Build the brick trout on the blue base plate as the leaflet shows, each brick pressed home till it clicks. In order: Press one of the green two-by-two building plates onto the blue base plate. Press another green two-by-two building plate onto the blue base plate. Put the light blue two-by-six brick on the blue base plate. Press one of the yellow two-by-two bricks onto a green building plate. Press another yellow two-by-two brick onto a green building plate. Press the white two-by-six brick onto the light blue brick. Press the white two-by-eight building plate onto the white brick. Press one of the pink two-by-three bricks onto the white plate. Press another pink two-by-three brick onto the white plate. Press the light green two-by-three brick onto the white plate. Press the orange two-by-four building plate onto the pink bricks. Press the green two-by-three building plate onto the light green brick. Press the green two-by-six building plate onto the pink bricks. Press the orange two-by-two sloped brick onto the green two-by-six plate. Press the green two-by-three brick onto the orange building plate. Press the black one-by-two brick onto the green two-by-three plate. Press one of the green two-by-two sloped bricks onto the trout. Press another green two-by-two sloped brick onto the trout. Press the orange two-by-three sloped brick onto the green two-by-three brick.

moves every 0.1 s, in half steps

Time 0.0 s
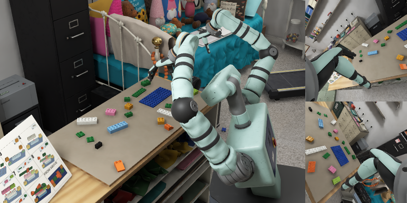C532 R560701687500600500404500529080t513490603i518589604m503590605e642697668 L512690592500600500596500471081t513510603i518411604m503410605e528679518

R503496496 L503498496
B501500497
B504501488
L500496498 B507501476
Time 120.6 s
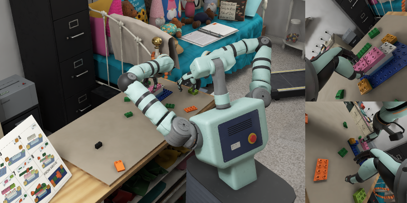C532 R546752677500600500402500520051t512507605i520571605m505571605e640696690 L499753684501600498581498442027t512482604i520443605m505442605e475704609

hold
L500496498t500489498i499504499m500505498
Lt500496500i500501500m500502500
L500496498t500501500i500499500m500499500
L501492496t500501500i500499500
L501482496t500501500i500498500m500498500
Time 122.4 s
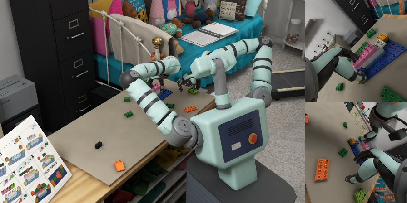C532 R547752676500600500402500520051t512507605i520571605m505571605e640696690 L506752680499600502581502442050t513492605i520429605m505429604e477700609

hold
hold
Li500500501m501499502
hold
hold
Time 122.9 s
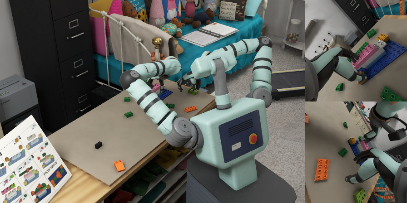C532 R547752677500600500402500520051t512507605i520571605m505571605e640696690 L506752680498600503581503442050t513492605i520430605m505430604e477700609

R500498508500506500500 L498500500
R503498515500512500500 L498476500m501498502
R506498522500518500500 L498460500i500499501m501498502
R512498523500524500500 L502456490m500499500
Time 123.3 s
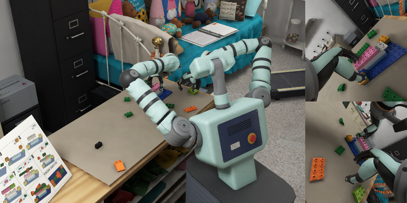C532 R547753681500600500404500529051t512507605i520571605m505571605e641696690 L505748681500600500581500442051t513492605i520429606m506428606e478698608

R517500528502530500500 L507470465i500500499m500501499
R515504536502534500500e503510507 L508488440i500501499m499501499
R512508541500536500500e498514510 L505506422
R512510543500536500500 L505520413
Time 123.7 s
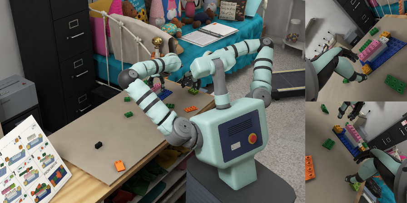C532 R550754688499600500414500551051t512507605i520571605m505571605e643697690 L507746669500600500581500441050t513492605i520430605m505429606e476695599

R514512542500536498500 L508522420
R517512540502536498500 L507522432
R517514540502536500500 L505516452e485508483
R515514540502536500500 L504512468
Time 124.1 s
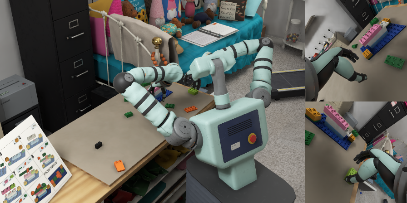C532 R553757698499600500432500573051t512507605i520571605m505571605e643697690 L508750654500600500581500442050t513492605i520430605m505429606e472694591

R511514537500532498500 L501506484
R509512528500526498500
R509508518502518500500
R506504511502512500500
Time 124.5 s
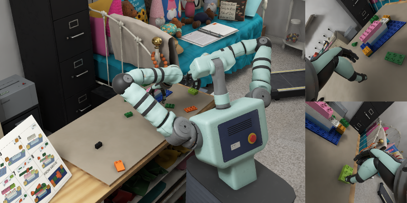C532 R556760705500600500448500585051t512507605i520571605m505571605e641697691 L508751653500600500581499442050t513492605i520430605m505429606e472694590

R503500505
hold
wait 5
Li500499500m500501499
Lt500504501i498494501m500510497
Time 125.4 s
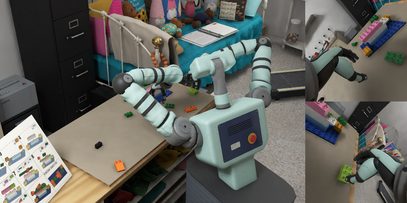C532 R556760706500600500450500587051t512507605i520571605m505571605e640697691 L508751653500600499581499442050t513492605i520429605m505430605e472694590

Lt500511500i496488500m499526484
Lt500516499i495487500m500531468
Lt500514498i494487498m500523465
Lm501510476
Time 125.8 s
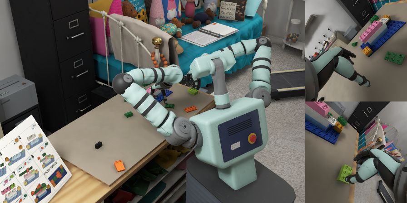C532 R556761706500600500450500587051t512507605i520571605m505571605e640697691 L508751653500600499581499442058t512508604i514413605m505462572e472694590

Li498497499
Lm500501494
hold
Lm500500497
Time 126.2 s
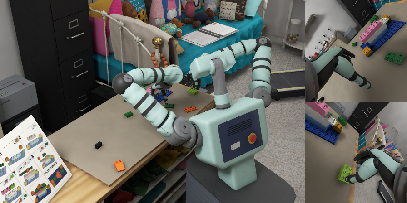C532 R556761706500600500450500587051t512507605i520571605m505571605e640697691 L508751653500600499581499442060t512510603i513412604m505464563e472694590

hold
R502498498500498500500 Lt500492500i500505501
R502498498500492500500 Lt500488496i500510497
R502496498500486500500 Lt500485490i500511494
R505496497500482500500 Lt500487487i500512487
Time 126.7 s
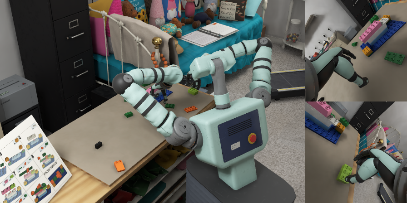C532 R556761706500600500446500584051t512507605i520571605m505571605e642698691 L508751653500600499581499442046t513501602i513420604m505464563e472694590

R505496497500480500500 Lt500491491i500511489
R505496497500478500500 Lt500494499i500506499m500500499
R505498497500482502500 Lt500501500i500500499
R502498498500488500500 Lt500499500i500500499
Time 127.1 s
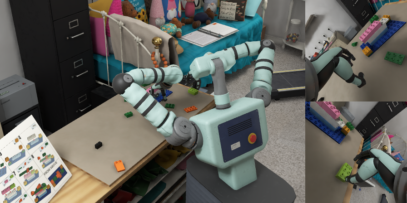C532 R557761705500600500433500574051t512507605i520571605m505571605e646701692 L508751653500600499581499442030t513490593i513431595m505464562e472694590

R500496498500492500500 Lt500491497i501510495m500500498
Lt500500498i500499498m500500501
Lt500499498i500502498m500500501
Lt500503499i499497500
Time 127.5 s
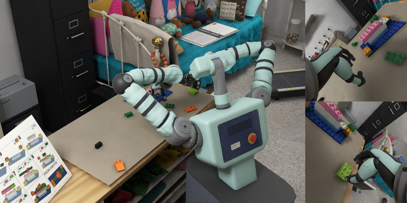C532 R557760706500600500430500572051t512507605i520571605m505571605e647701692 L508751653500600499581499442026t513487591i513434591m505464562e472694590

R502498498 Li500499500
hold
hold
hold
R511496486500498500500
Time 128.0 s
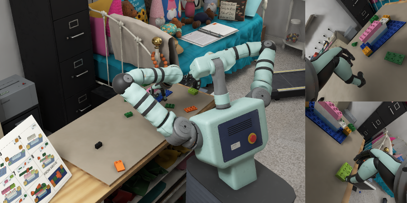C532 R557761705500600500430500572051t512507605i520571605m505571605e647702692 L508752653500600499581499442028t513488590i513433591m505464563e472694590

R521498476
R516508483500498500500
R505518493
R501524496
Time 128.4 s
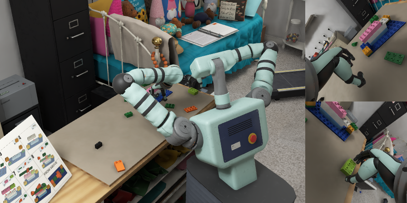C532 R560764702500600500429500571051t512507605i520571605m505571605e650703692 L508751653500600499581499442028t513488590i513433591m505464563e472694590

R500524498
R500516498
R503516496i500499500
hold
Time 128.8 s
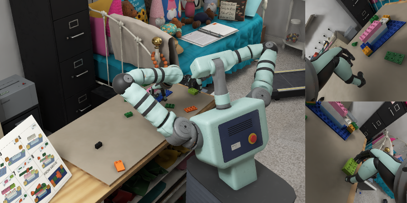C532 R560765702498600502429498571051t512507605i520572605m505571603e650704693 L508751652500600500581499442028t513488590i513433591m505464563e472694590

hold
Rt500502500m500501503
Rt500508500i500499500m500501502
Rt500511500
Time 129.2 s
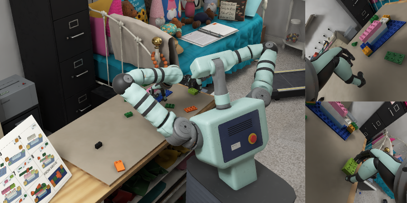C532 R560765703498600502429497571049t512509605i520572605m505571603e650704693 L508752652500600499581499442028t513488590i513433591m505464563e471694591

Rt500511500
Rt500511500
Rt500500499i500497500m500499502
Rt501501499i500495501m500497502
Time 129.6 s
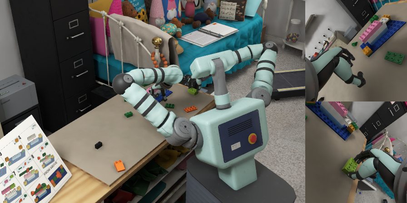C532 R560765702498600502429497571039t512520605i520572605m505571603e650704693 L508751652500600500581499442028t513488590i513433591m505464563e471694591

hold
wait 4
Rt500499500i500497500
Rt500495501i500498500m500499502
Rt500490501i500499500m500500502
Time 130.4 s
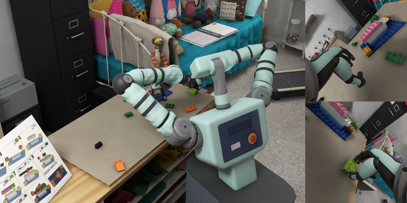C532 R559765703498600502429497571039t513519604i520571606m505570603e650704693 L508751652500600500581499442028t513488590i513433591m505464563e471694590

Rt500489501i501500500m500501502
Rt500492500
hold
Rm501500503
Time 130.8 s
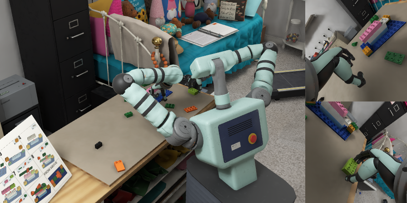C532 R560765703498600502429497571050t513509605i520572605m505571603e650704693 L508751652500600500581499442028t513488590i513433591m505464563e471694590

Ri500498500
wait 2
R502504498i500498500m500501504
R502488498
R502476498496490497500i500497500
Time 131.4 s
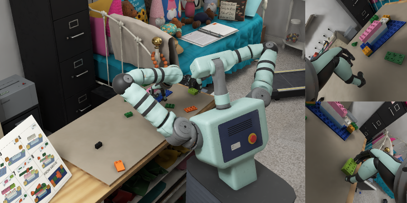C532 R560764703499600501429499571050t513508605i520571605m505571607e650704692 L508752653500600499581499442028t513488590i513433591m505464563e471694590

R500470498498474498500i500499500
R499474496498460498500i500501500m500499498
R498486498498448500500
R498496498500440500500
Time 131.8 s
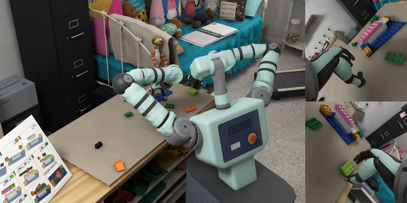C532 R560760702500600500412500548050t513508605i520570605m505571606e654706692 L508751652500600500581500442028t513488590i513433591m505464563e472694590

R498500500500438500500m500500499
R496498499500440500500
R496498499500440500500
R498498500500438500500
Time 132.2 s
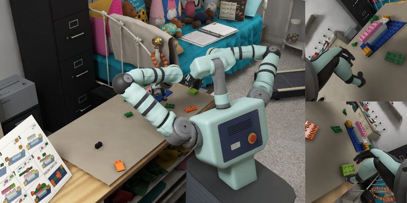C532 R559760703501600500400501503050t513508605i520571605m505570605e655711694 L508751653500600500581499442028t513488590i513433591m505464563e472694590

R498500498500438500500
R498500498500438500500
R496500499500438500500e461516521
R496500499500444500500
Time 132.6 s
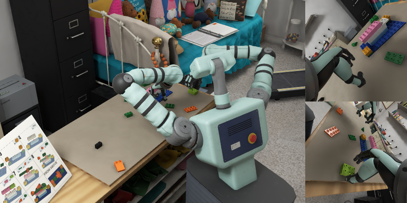C532 R558760703500600500410500457050t513508605i520571605m505570605e649715698 L508751653500600500581499442028t513488590i513433591m505464563e472694590

R498500498500452500500
R498498498500464500500
R500498498500476500500
R500498498500486500500
